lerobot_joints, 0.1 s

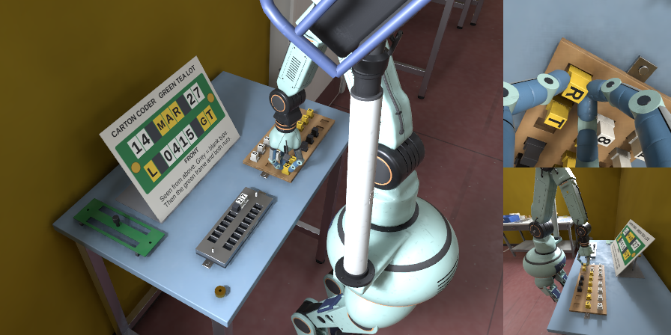R joints 1 15 140 1 17 -14, 292 -6 38, 0 0 -100, 98 21 0, 11, tips 0 -25 147, 6 4 146, -6 4 146. Torso joints 283. Base. Camera -329 809 1049, 48 -52 -71, -74 -68 0
{"j1.pos": 1.2, "j2.pos": 15.4, "j3.pos": 140.3, "j4.pos": 0.7, "j5.pos": 17.1, "j6.pos": -14.1, "grip.pos": 7, "thumb_x.pos": 0.0, "thumb_y.pos": -25.2, "thumb_z.pos": 146.7, "index_x.pos": 5.9, "index_y.pos": 4.2, "index_z.pos": 145.9, "middle_x.pos": -6.4, "middle_y.pos": 4.0, "middle_z.pos": 145.5, "t1.pos": 282.8, "forward.pos": 0.0, "left.pos": 0.0, "turn_left.pos": 0.0}

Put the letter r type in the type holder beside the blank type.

{"j1.pos": 1.2, "j2.pos": 12.0, "j3.pos": 140.2, "j4.pos": 0.6, "j5.pos": 20.6, "j6.pos": -13.9, "grip.pos": 0, "thumb_x.pos": 0.0, "thumb_y.pos": -14.6, "thumb_z.pos": 142.4, "index_x.pos": -3.6, "index_y.pos": -3.5, "index_z.pos": 139.4, "middle_x.pos": 2.3, "middle_y.pos": -2.7, "middle_z.pos": 139.4, "t1.pos": 282.8, "forward.pos": 0.0, "left.pos": 0.0, "turn_left.pos": 0.0}
